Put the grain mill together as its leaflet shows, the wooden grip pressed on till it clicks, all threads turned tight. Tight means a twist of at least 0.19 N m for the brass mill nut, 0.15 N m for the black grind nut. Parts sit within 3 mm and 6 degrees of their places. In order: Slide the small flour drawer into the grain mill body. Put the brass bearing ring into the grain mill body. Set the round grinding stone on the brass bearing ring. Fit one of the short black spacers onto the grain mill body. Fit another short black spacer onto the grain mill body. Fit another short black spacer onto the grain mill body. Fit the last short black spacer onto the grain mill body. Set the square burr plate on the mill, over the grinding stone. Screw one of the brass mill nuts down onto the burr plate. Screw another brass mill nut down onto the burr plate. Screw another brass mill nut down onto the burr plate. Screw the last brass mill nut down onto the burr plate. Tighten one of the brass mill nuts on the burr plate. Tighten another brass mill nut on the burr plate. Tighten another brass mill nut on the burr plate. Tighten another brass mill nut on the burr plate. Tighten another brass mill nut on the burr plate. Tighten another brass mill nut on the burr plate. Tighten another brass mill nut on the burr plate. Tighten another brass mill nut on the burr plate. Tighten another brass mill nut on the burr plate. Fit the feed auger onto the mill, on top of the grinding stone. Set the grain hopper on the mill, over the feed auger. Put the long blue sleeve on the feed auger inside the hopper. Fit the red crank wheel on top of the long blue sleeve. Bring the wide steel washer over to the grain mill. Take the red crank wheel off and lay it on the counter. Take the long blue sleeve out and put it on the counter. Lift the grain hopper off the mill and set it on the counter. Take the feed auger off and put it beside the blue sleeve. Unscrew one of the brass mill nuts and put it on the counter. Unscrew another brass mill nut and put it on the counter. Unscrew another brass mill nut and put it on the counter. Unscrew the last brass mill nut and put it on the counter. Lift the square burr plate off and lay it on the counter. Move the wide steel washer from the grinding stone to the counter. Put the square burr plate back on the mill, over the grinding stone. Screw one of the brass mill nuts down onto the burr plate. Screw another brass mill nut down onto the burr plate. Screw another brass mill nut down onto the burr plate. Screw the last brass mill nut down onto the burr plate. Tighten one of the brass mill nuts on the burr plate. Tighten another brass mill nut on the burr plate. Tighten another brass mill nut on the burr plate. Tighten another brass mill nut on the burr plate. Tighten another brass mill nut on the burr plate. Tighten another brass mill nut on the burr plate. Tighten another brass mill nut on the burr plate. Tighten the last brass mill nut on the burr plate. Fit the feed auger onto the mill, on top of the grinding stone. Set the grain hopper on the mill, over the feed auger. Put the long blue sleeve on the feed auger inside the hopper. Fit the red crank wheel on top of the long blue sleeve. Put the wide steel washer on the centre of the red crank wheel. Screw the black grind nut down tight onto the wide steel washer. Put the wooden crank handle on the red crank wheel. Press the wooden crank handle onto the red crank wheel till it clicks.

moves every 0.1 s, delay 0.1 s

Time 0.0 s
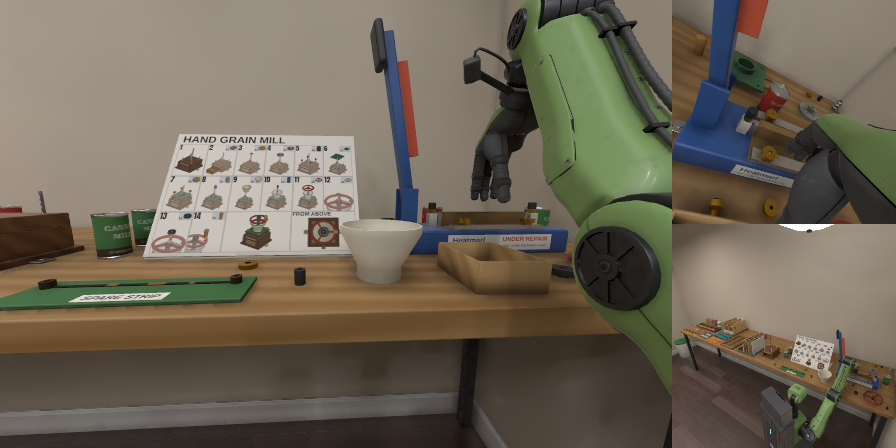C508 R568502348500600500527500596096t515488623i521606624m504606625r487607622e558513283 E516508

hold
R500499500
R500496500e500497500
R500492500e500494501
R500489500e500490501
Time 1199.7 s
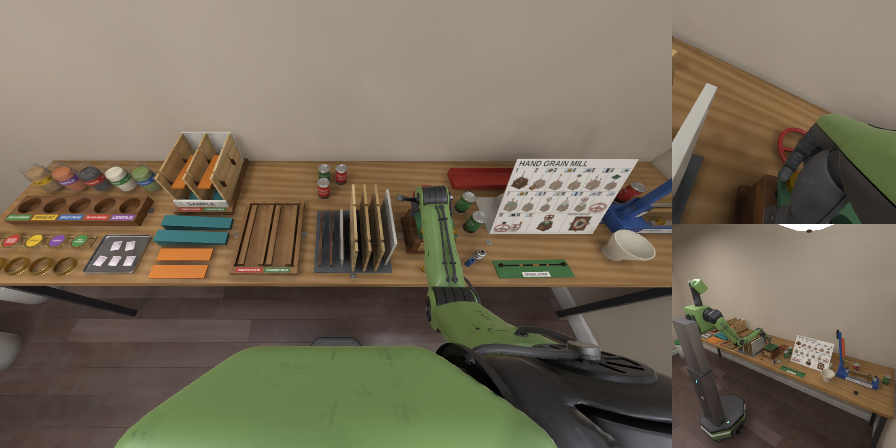C558 R574669372500600500535500594018t515523624i516569626m507544574r490540566e564625275 E500558

R514500504
R512500507500502500500
R505499506500501500500i500498500
R501500502i500498500
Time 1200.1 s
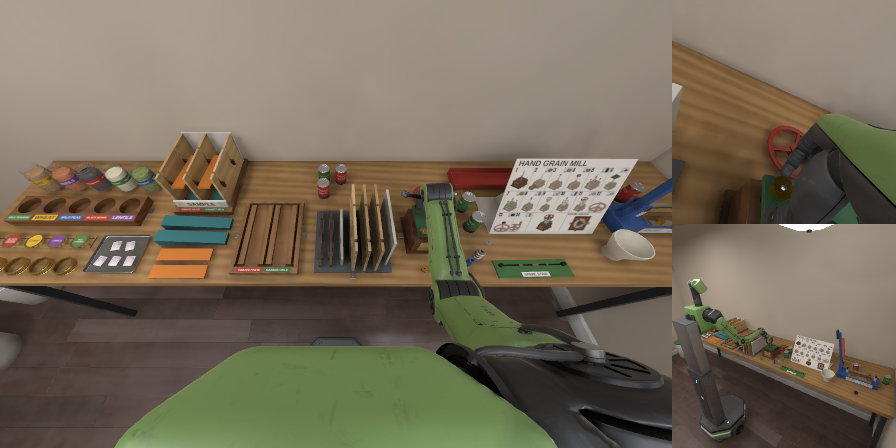C558 R579669375500600500539500592020t515523624i515573626m507544574r490540566e566622279 E500558

Ri500498500
hold
Rt500498501i500501500
Rt500498500i500501500
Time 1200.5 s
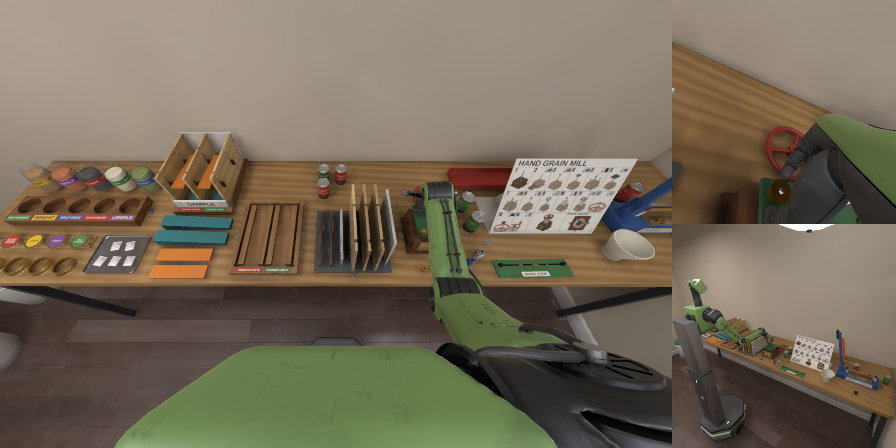C558 R579669375500600500539500592019t515523624i515572626m507544574r490540566e566622279 E500558

hold
R500498500
R500495500
R500485500500501500500
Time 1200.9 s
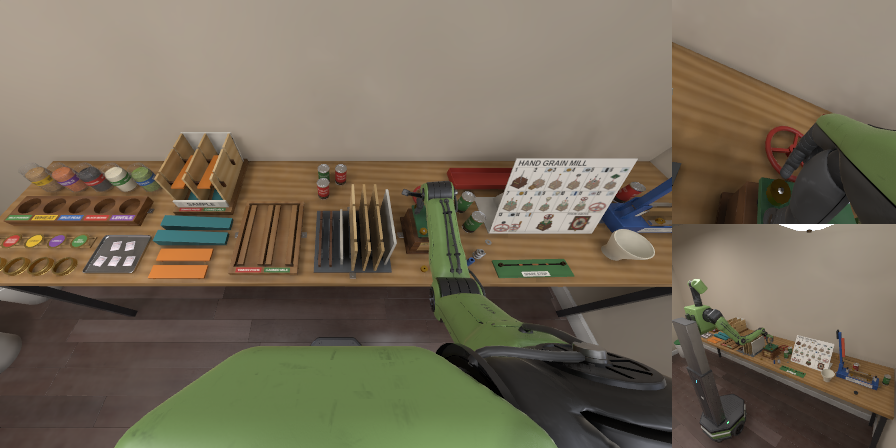C558 R579669375500600500539500592022t515521624i515572626m507544574r490540566e566622279 E500558

R499474500500502500500
R495463498
R490458494
R488459491
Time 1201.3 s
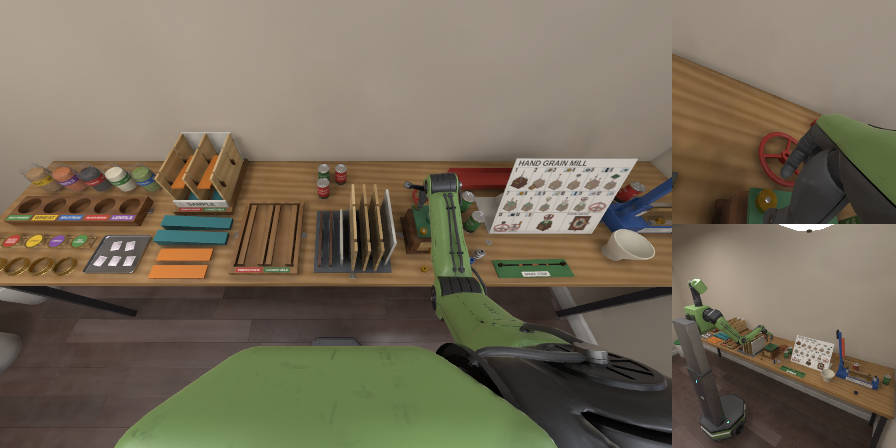C558 R579659375500600500540500591022t515521624i515572626m507544574r490540566e567622279 E500558

R488467490500499500500
R492481493
hold
hold
